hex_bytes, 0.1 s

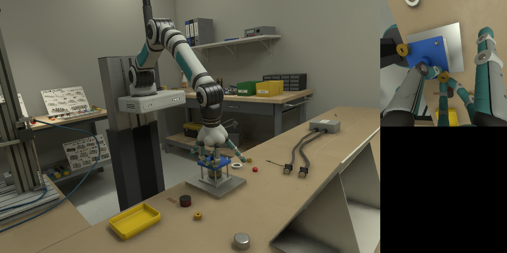R 58 348 828, 1 99 17, -40 16 -90, 20, tips 0 -20 147, 100 -32 140, 5 18 146, -10 13 145, -98 -32 141. Camera 465, -2 25 97, 100 8 0

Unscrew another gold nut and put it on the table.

7FD80B80080F7F957DF7580080080080E7F47E78197EA80B7FF811808800800800
